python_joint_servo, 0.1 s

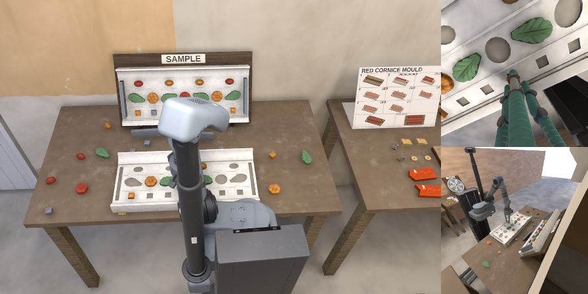R joints -81 72 31 136 -4 15 -6, 342 198 64, 0 0 -100, 22 -97 0, 27. Torso joints 823. Base. Camera -488 156 1314, 64 -7 -76, -9 -100 2
arm.servo_j([-1.422, 1.256, 0.540, 2.382, -0.077, 0.255, -0.110])
arm.gripper.move(0.027)
torso.move(0.823)
base.move(0.000, 0.000, 0.000)

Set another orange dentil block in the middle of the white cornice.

arm.servo_j([-1.423, 1.256, 0.548, 2.381, -0.076, 0.248, -0.107])
arm.gripper.move(0.018)
